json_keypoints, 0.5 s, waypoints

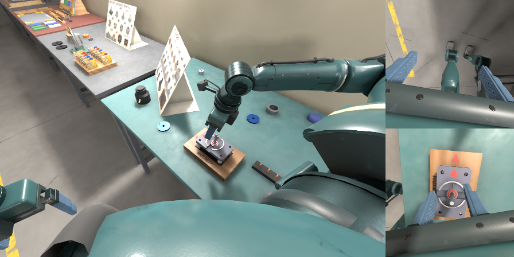R 370 -271 129, 19 12 -97, 55 -84 0, 48. L 317 200 154, -1 0 -100, 0 -100 0, 110. Base. Head -30 48. Camera 97 -40 528, 58 -33 -74, -50 -87 0
{"right": {"points": [347.0, -285.7, 245.6, 351.7, -242.9, 128.6, 388.8, -299.4, 129.0]}, "left": {"points": [318.3, 200.1, 273.8, 317.5, 135.3, 153.7, 317.3, 265.3, 153.9]}, "base": [0.0, 0.0, 0.000], "head": [-0.524, 0.838]}

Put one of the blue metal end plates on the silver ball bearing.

{"right": {"points": [507.8, -200.5, 212.2, 509.5, -152.8, 91.8, 513.8, -250.2, 92.8]}, "left": {"points": [318.8, 200.3, 273.6, 318.0, 135.5, 153.5, 317.8, 265.5, 153.7]}, "base": [0.2, 0.0, 0.000]}
